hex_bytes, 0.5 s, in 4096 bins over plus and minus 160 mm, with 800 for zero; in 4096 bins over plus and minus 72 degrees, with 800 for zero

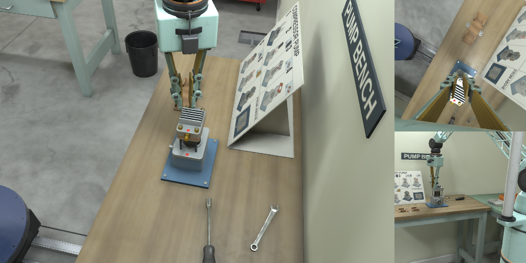R -17 537 606, 0 100 0, 98 0 19, 18. Base. Camera 725, 2 74 68, 100 -2 0

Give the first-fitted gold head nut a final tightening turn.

8007F88078007FF7ECF5C800800800
